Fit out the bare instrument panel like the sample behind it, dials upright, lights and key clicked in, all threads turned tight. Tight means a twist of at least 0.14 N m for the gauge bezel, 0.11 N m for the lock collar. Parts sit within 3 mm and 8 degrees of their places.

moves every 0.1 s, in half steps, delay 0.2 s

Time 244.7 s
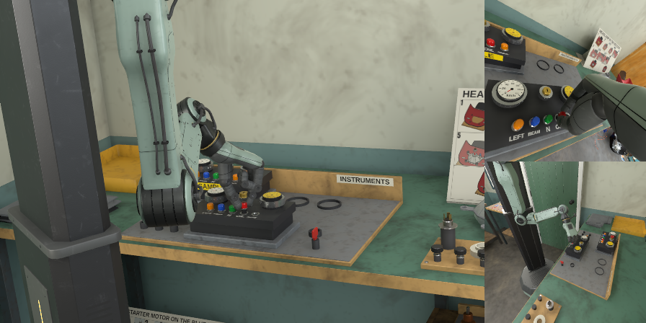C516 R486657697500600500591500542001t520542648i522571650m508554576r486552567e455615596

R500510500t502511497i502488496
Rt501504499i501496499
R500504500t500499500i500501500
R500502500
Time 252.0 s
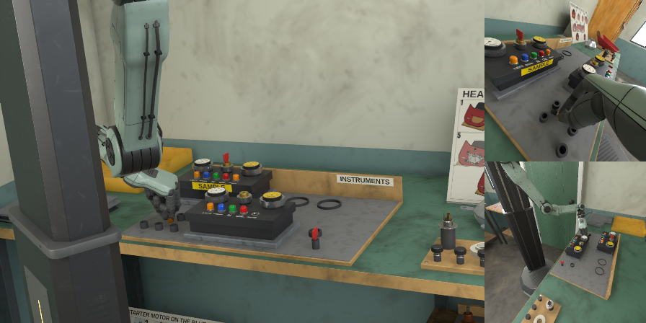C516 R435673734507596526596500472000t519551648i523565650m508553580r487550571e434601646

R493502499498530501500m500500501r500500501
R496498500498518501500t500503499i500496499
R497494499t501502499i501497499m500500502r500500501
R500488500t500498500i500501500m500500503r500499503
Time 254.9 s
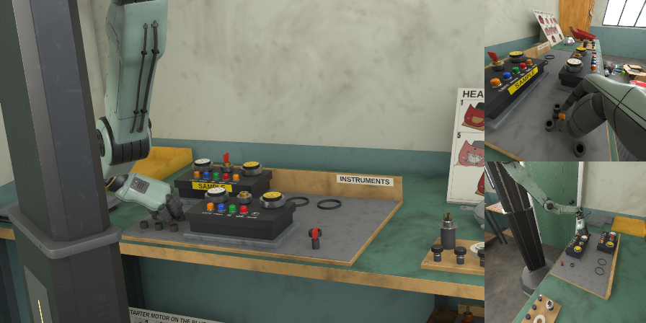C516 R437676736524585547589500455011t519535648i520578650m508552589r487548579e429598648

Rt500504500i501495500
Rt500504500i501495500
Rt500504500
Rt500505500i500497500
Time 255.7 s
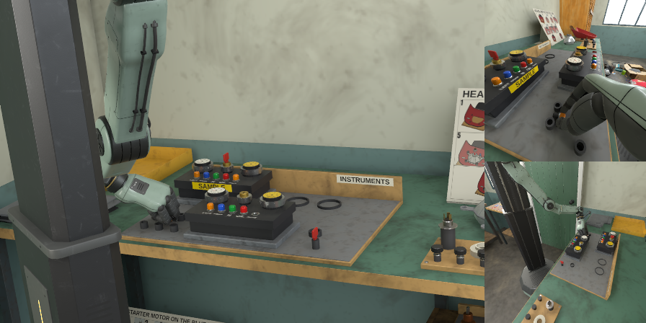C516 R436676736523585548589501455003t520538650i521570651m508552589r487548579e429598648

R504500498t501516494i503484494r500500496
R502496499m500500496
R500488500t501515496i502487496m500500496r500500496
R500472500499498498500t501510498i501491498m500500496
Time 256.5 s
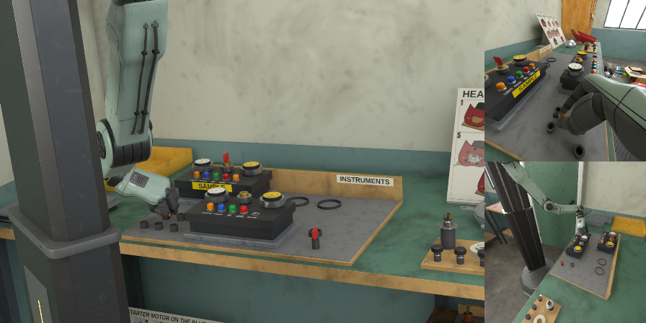C516 R437670737526585547592494461002t520539649i522568651m508553581r487548572e429600645

R497494503464440437500t501513496i502488496m500501498r500501498
R500496504462442438500t501515496i502486495
R503496503458444440500t502516495i503485494m500501499r499502499
R502496504456446443500t502517495i503484494
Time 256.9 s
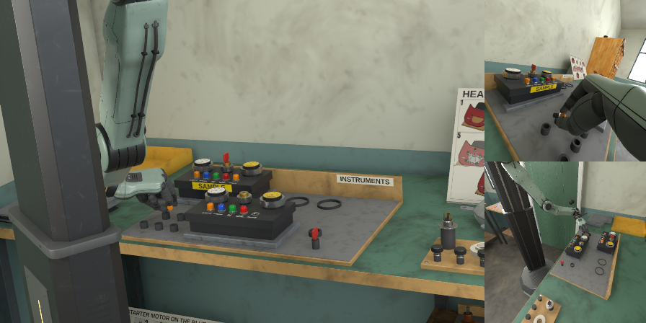C516 R437667737545580541585448509002t520540649i522568650m508554577r487550569e428602641

R502500504454450446500r500501499
R502500504456454449500
R503500503456458454500
R503500503456462458500
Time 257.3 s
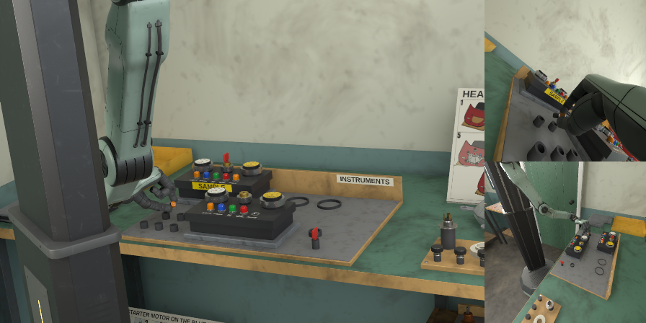C516 R438666738564568535539432562002t520540649i522567650m508554576r486551568e434607631

R503500503457466462500
R503500503457470462500
R504500505456472465500
R504500505458474468500
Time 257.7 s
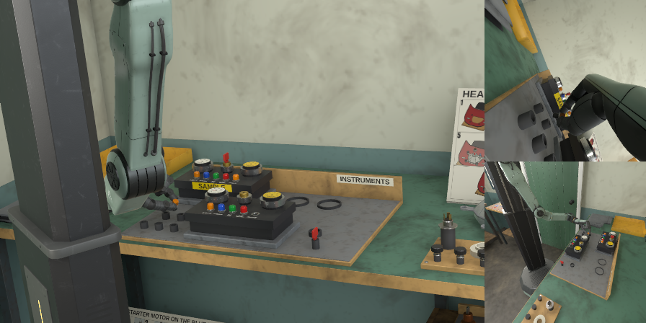C516 R439666739574559532504449586002t520540649i522567650m508554576r487551568e439611624

R504500505461478471500
R505504502474486481500
R503506501487492490500
R502506499t502514496i502487496m500500499
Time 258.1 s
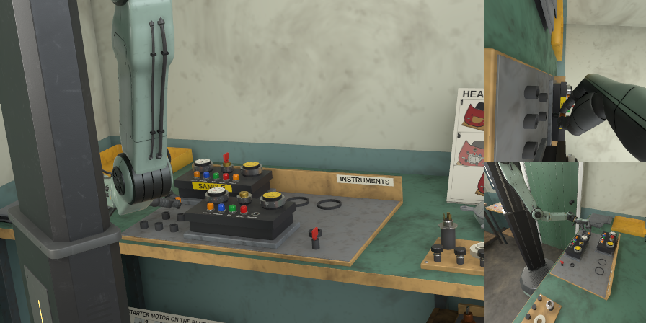C516 R440665740582550529479479596002t520540649i522567650m508554576r487551568e441611623

R500504500498500501500t502510497i501491497
Rt502508498i501492498
R500500500500500500500m500499501
Rt501508498
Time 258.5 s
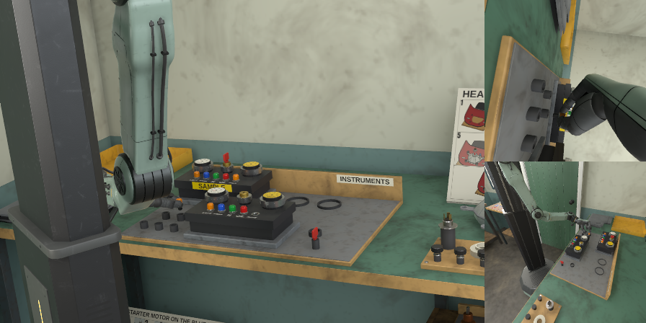C516 R441666740582549528477483596002t520540649i522568651m508555575r487551568e441611623

Rr500500501
R500500500
Rt500507498i500493497m500500501
Ri500494498m500500502r500499501
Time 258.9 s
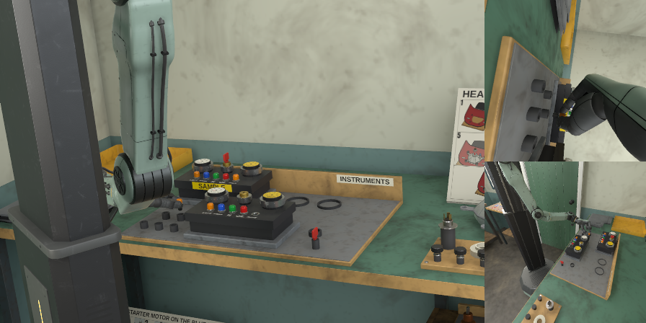C516 R441667739582549528477483596002t520539649i522568651m508554576r487551568e441611623

Rm500500502r500499502
R500500500t501508498i501492498r500500501
R501504502
R502506504m500500499r500501499
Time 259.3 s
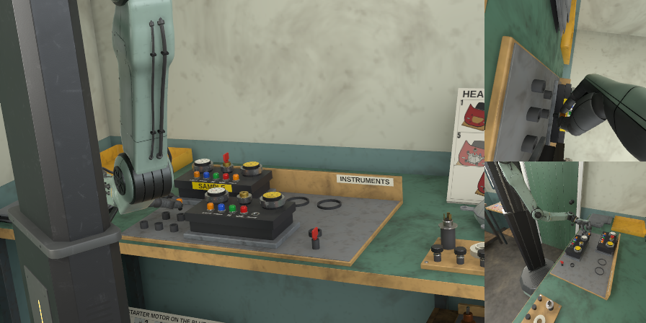C516 R441667740582549528477483596002t520540649i522568651m508553578r487551570e441611623

R501508502
R500510500
R500510500
R500508500
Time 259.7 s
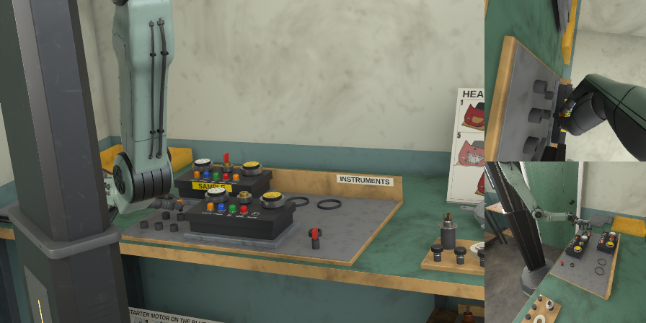C516 R441668740582549528477483596002t520539649i522568651m508554578r487551569e441611624

R500506500t501507498i501493497m500500501r500499501
R500504500i501493498
hold
Rt501509498i501492497
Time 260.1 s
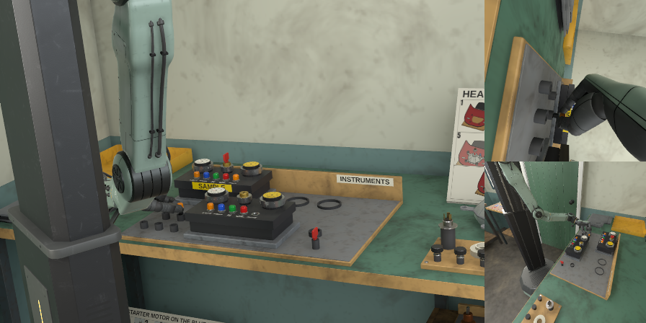C516 R441670740583549528477483596002t520539649i522568650m508554578r487551569e441611624

Rt502510497i502489496m500500499r500501499
Rt502512497i502488496m500500498r500501498
Rt502515496i502486495
Rt502516495i502485494
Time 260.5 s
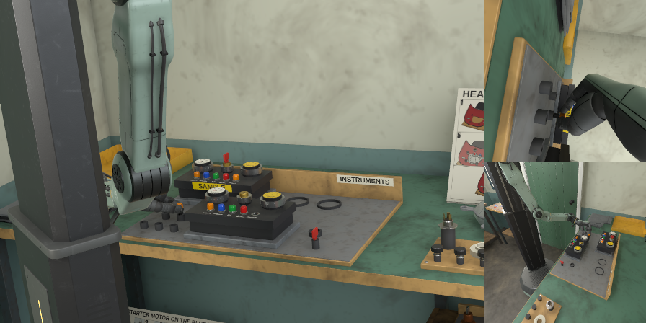C516 R441670740583549528477483596002t520539649i522567650m508554578r487551569e441611624

R499500498t503517495i503484494m500500499
hold
R499500498t502514496i502487495r500500499
R499500498t501509497i501491497
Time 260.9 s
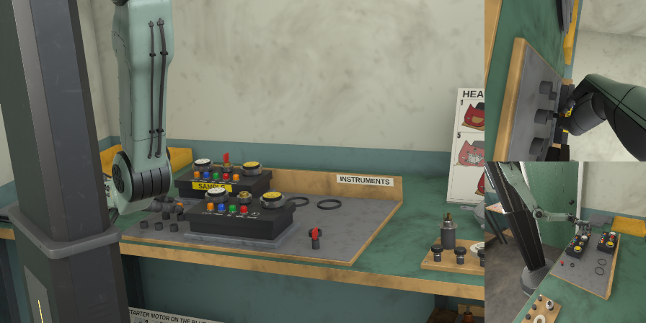C516 R441670740582549528477483596001t520540649i522567650m508554576r487552568e441611624

R499502498t501508498i501493498
R500506500r500500501
R498506501
Rm500500501
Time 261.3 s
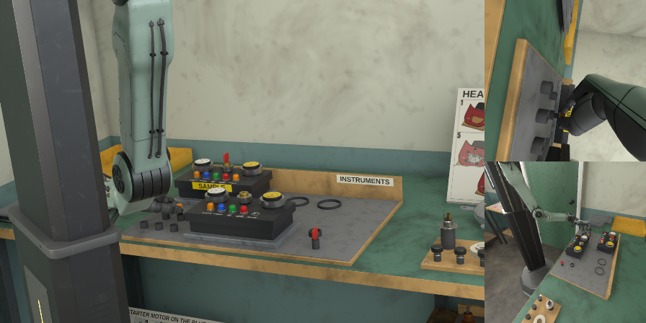C516 R441670739582549528477483596002t520540649i522568650m508554576r487551567e441611624

R500500500
hold
hold
R500502500
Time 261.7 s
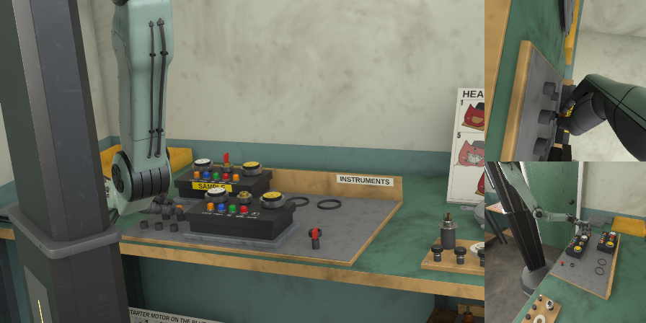C516 R440671740582549528477483596002t520540649i522568651m508554577r487552568e440611624

R500506500
R500508500
R500506500t501506499i501494498
Rt500502499i500498499
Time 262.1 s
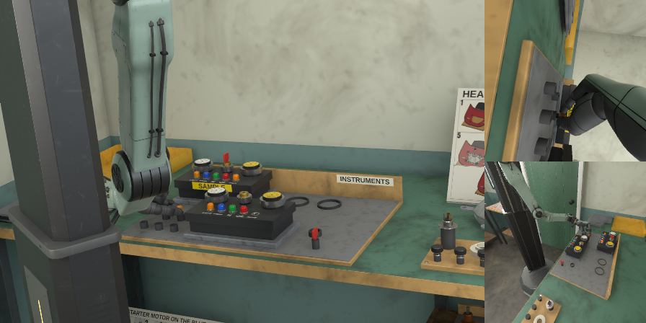C516 R440672740582549528477483596002t520540649i522568651m508554577r487552568e440611625

Rt500499500i500501500
hold
Ri500501500
Rt500499500i500501500
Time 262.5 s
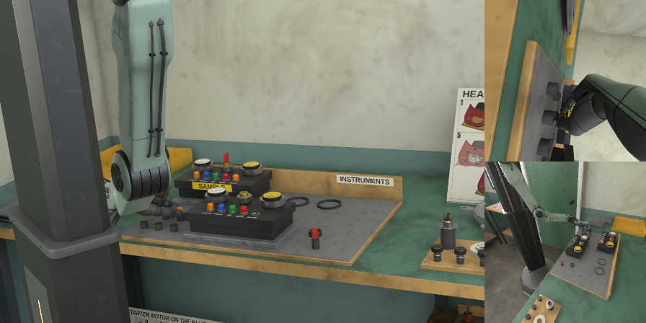C516 R440672740582549528477483596004t520538649i522569651m508554577r487552568e440611625

Rt500497500i499503500
Rt500493500i499508500m500500502r500499503
Ri499509500m500501505r500498507
R500498500t500497500m500499508r500497508
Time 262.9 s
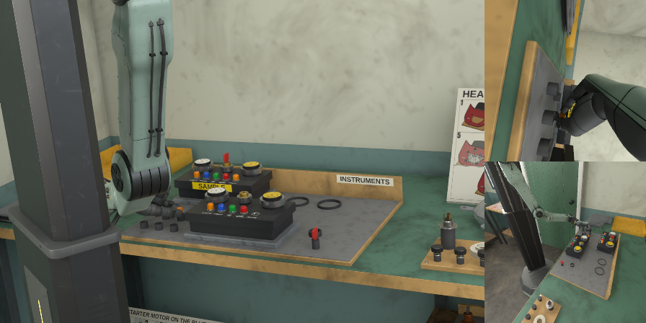C516 R440672740582549528477483596007t520536649i521571651m508554577r487551568e440611625

Rt500501500m499500505r500499506
Rr500499504
Rm500500503r500500503
Rm500500503
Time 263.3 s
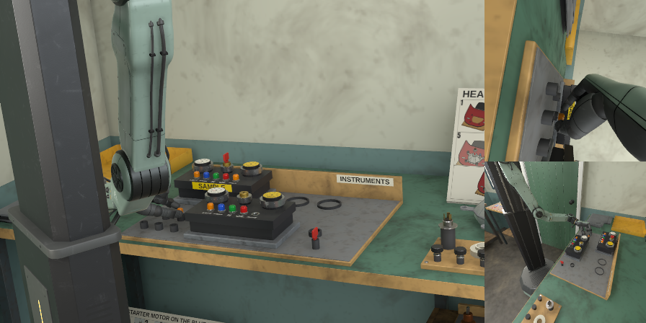C516 R440672740582549528477483596015t520532649i521579651m508553584r487549577e440611625

hold
Rm500500502
hold
Rm500500502
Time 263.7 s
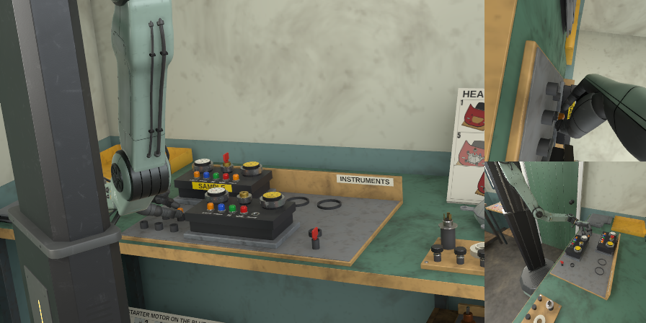C516 R440672740582549528477483596014t520533649i521580651m508553588r487549579e440611625

R502500499499500503500m500499502
R504498500496500511500
R508494499494502522500
R511490500491502534500
R513488501486502543500
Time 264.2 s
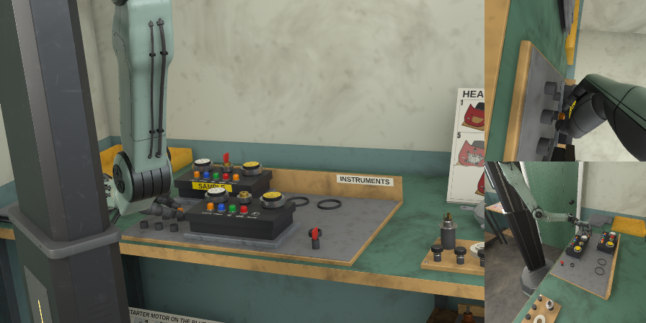C516 R441672739578557526479484596014t520533649i521580651m508552590r487549579e442611623

R512488503486502548500
R510490502486502548500
R510492502486502548500t500501500i500498500
R510496502485502546500
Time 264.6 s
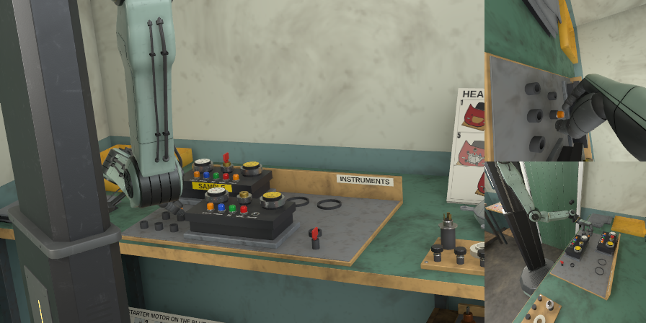C516 R443671739554582518485488598014t520533649i521580651m508552590r487549579e448613619

R510498502485502546500
R509498505486502548500
R509500505485504546500t500503500i500496500
R508500503488504538500t500506500i501493500
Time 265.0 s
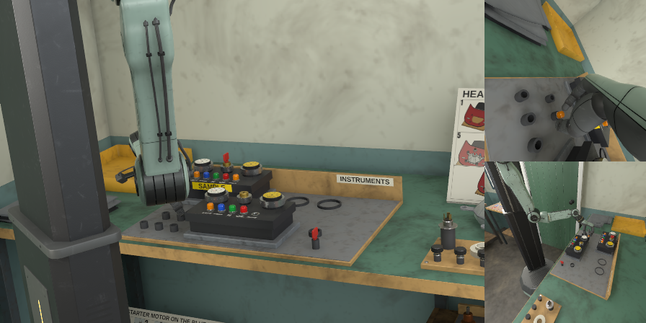C516 R443671740522597507490495599012t520534649i521578651m508552590r487549579e451613621

R505500502491502530500i501493500
R502502499494500516500t500506500i501494500
R500502500498500505500t500503500i500498500
Rt500505498i500494498m500500499
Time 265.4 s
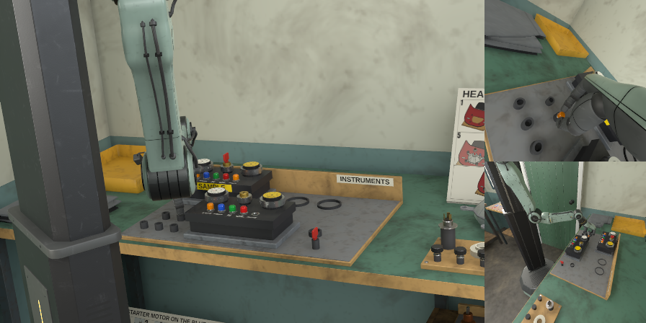C516 R444671740500600500492500600003t520539649i522571651m508552590r487549579e454612624

Rt501508497i501490496m500500496r500500497
Rt501512496i502487495
Rm500500496r500500496
Rm500500496r500500497
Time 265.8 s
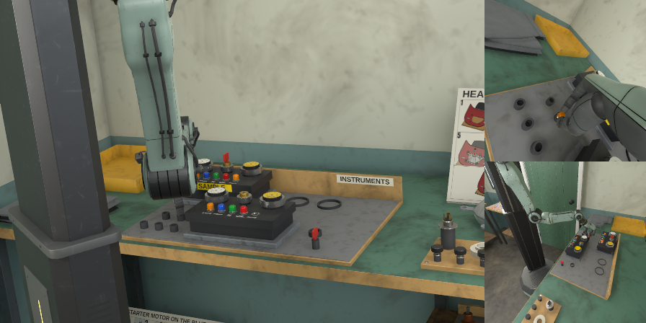C516 R444671740500600500492500600002t519540649i521570650m508552586r487549577e454612624

R499494498m500500496r500500497
R499482498m500500496r500500497
R502460499m500500496r500501497
R507440495
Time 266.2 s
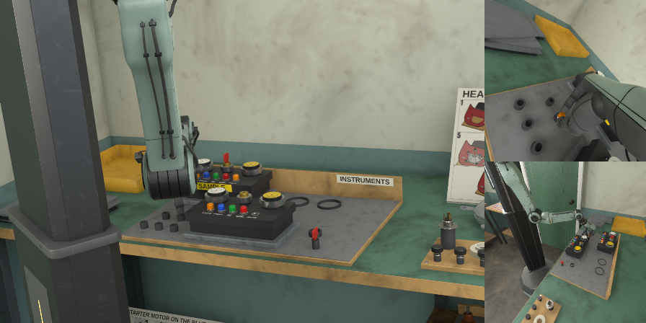C516 R443670740500600500492500600002t519540649i522569650m508552582r487549573e454612624

R520426480t503512497i502489497m500500496r500501497
R536420467500502500500
R552428453m500501497r500501497
R561442445
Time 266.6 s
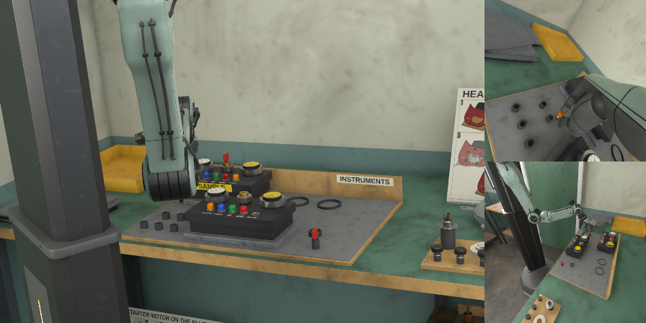C516 R448654736500600501492499600002t519540649i522570650m508553577r487550570e455613621

R569458437
R573468433497502499500
R574478430
R574486430
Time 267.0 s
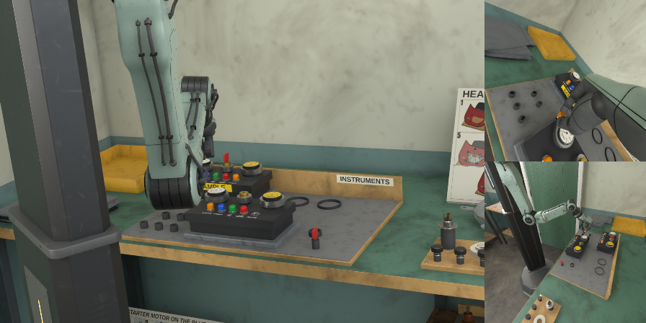C516 R464643721500600501494499600002t519540649i522570650m508554576r487551568e457614612

R576496430
R578504429497502499500
R577514431
R572524436500502500500
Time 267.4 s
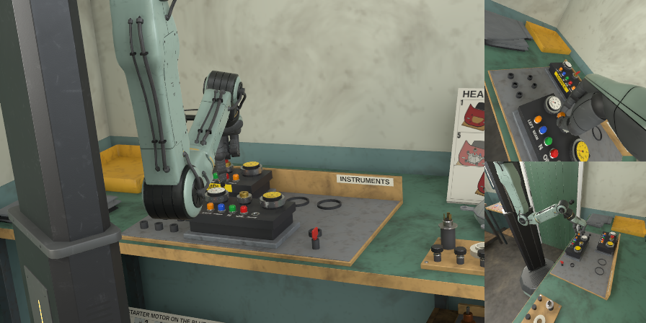C516 R481642705500600500494500600002t519540649i522570650m508554576r487551568e456615602

R557534447
R542540460
R523536479
R508526492
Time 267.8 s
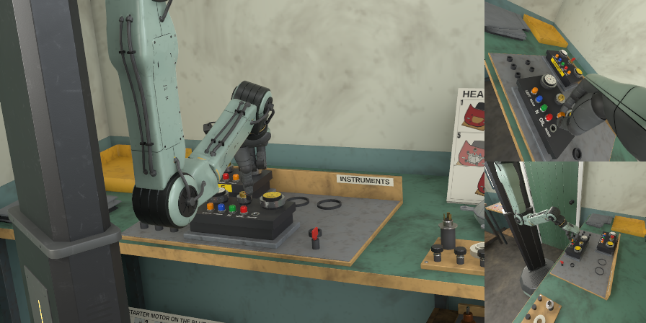C516 R492650695499600501495499600002t519540649i522570650m508554576r487551568e453615595

R502516499
R500510500
hold
hold
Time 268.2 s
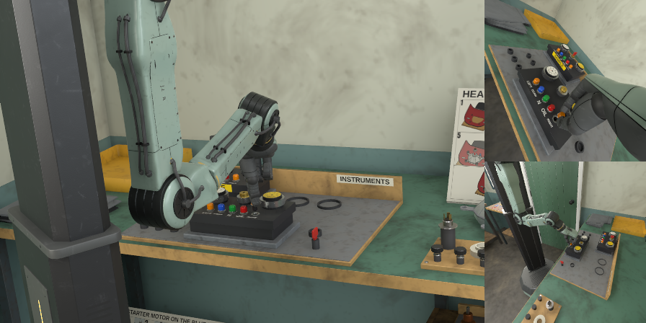C516 R492653694500600500495500600002t519540649i522570650m508554576r487551568e453615595

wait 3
R501504502t504516495i502485495r500501500
R499508503i502484494
R499514503t504517494
R500518500
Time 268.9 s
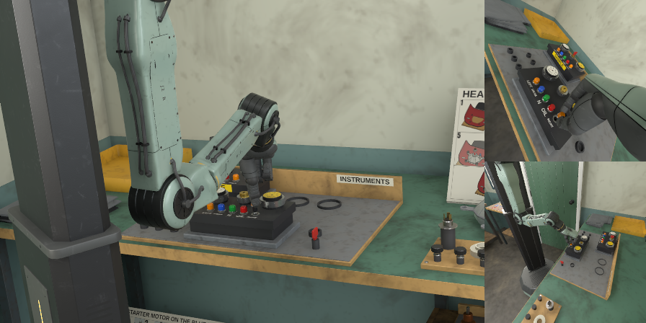C516 R492654695500600500495500600002t520540649i522569650m508554576r487551568e453615595

R500518500
R499518498
R499516498
R500512500t503512497i502488496
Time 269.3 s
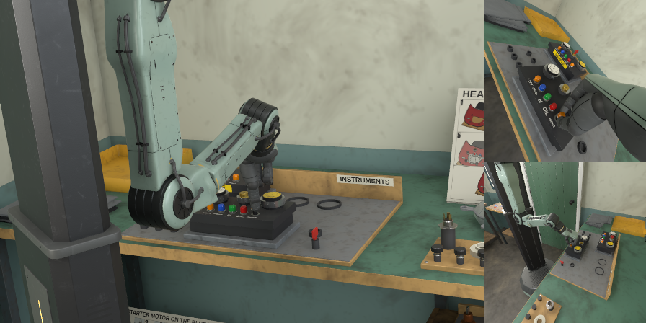C516 R492657695500600500495500600002t520540648i522569650m508554576r487552568e452615594

R500508500t501504499i501496499
R500504500t500499500i500501500
hold
R502502499t500499500
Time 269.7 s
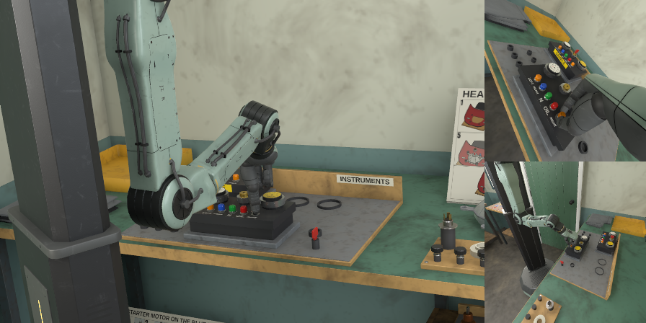C516 R492657695500600500495499600003t520540648i522570650m508554576r487552568e452615594

Rt500499500i500501500
Rt500497500i499503500
Rt500496500i499503500
Rt500498500
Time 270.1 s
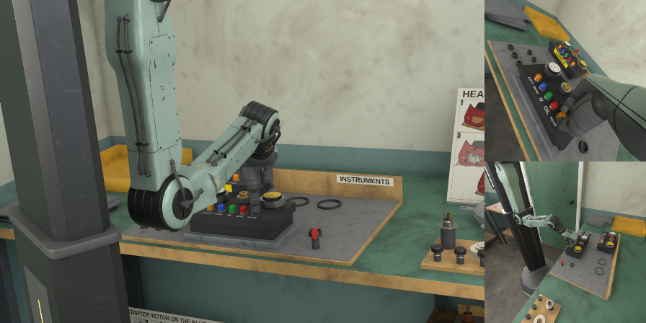C516 R492658695500600500495500600005t520538648i521572650m508554576r487552568e452615594

R500498500t500502500i501497500m500499514r500497512
R498488501t500505500i501494500
R498478501i501494500
R500478500t500504500i500499499
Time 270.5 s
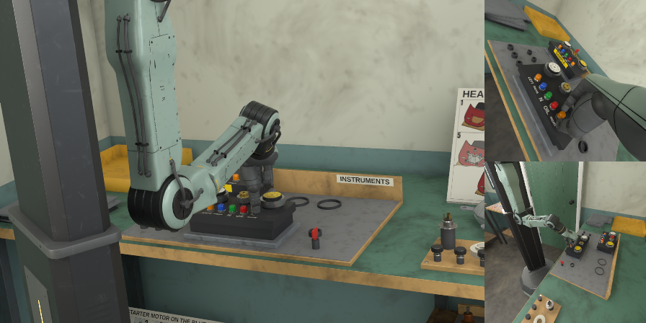C516 R493657695500600500495500600006t520537648i521573651m508552584r487549574e452615594

R502484499t500504500
R500490500
R500494500t500504500
Rt500504500i500502500
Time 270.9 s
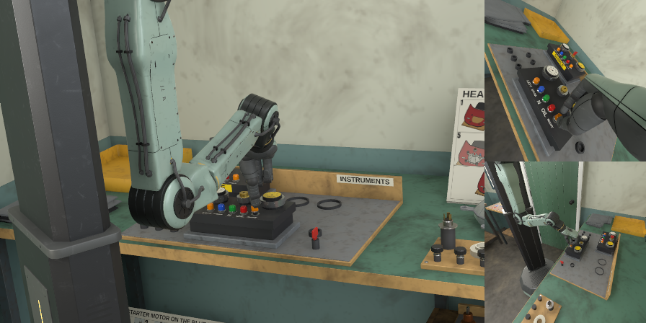C516 R493653695500600500495500600000t520542648i522570650m508553590r487549580e453615595

R500502500
R500506500t499504500
R500510500t499504500i499502500
R500512500
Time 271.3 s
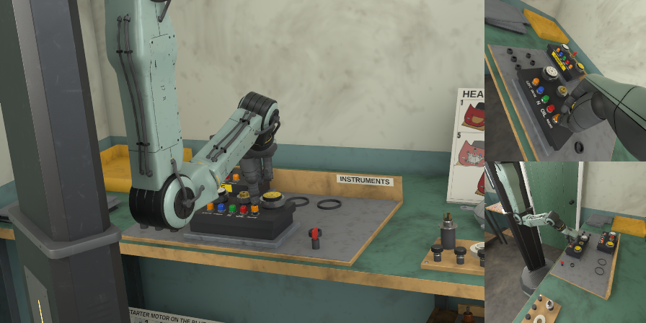C516 R493653695500600500495500600000t520547648i522572650m508553590r487549580e453615595

R499514498t500501499i500498500m500500499
R499518498t501505498i501493499m500500497r500500497
R497524499t502509497i502488497m500499496r500500496
R498526501t502507498m500500496
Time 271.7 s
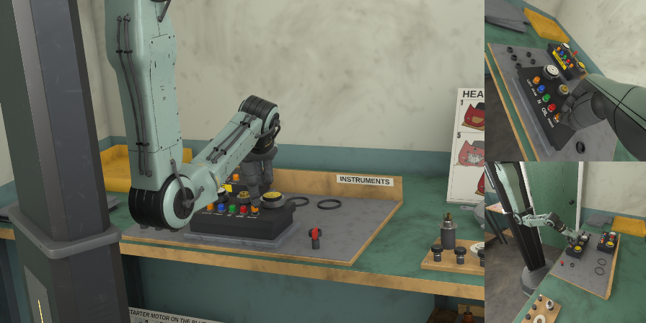C516 R493655694500600501495499600000t519552647i521570650m508553589r487549579e453615594

R498530501t502502500i501495499m500500496r500500497
R498534501t502503499i501495498m500500496r500500497
R498536501t502504499i501493498m500500496r500500497
Rt503505498i501492497m500500496r500501497
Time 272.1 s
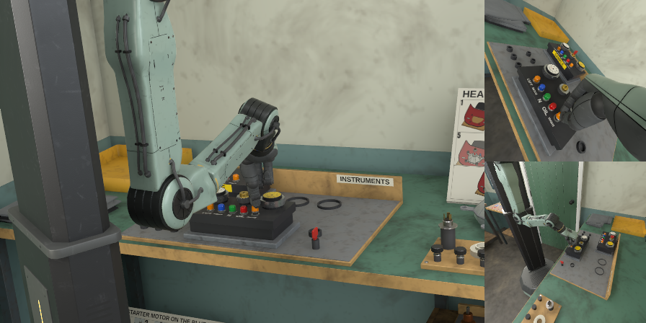C516 R493656695500600502495498600000t518554646i522569649m508553584r487549575e452615594

Ri501491497m500500496r500501497
R496536502
Rt503506499m500501497r500501497
hold
